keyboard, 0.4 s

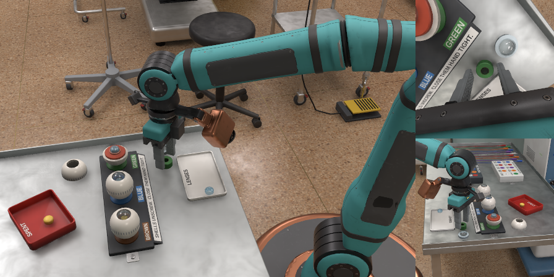R -90 771 877, 0 100 0, 40 0 92, 44. Camera 1655, 1 63 78, 100 -1 0

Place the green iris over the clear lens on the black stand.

> f3
